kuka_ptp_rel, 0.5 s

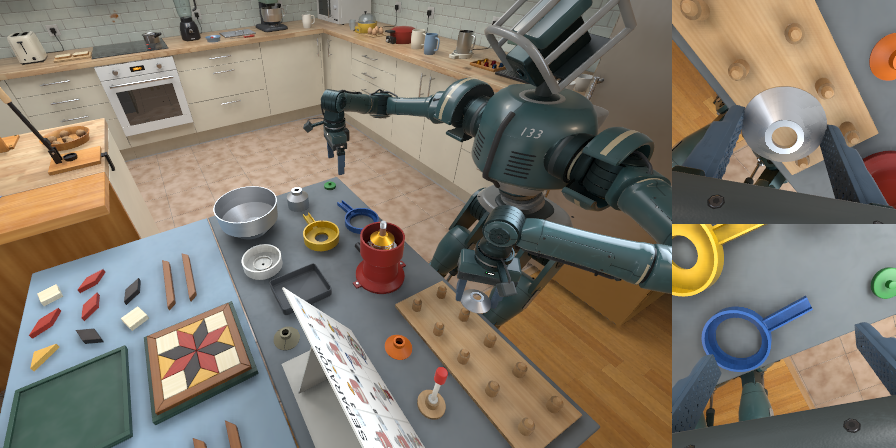R joints 48 71 -31 108 83 -110 40, 400 -402 211, 1 0 -100, -20 -98 0, 110. L joints 95 58 -97 121 -89 86 -72, 386 225 166, 1 0 -100, 71 -71 1, 63. Torso joints 363. Base. Camera 863 500 779, -35 -69 -64, -88 48 -4

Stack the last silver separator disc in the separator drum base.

R: PTP_REL {A1 -0.03, A2 0.00, A3 -0.02, A4 -0.04, A5 -0.02, A6 0.05, A7 -0.04}
L: PTP_REL {A1 1.80, A2 -21.92, A3 4.79, A4 -10.57, A5 5.22, A6 3.62, A7 11.53}
L: GRIP(53.2)
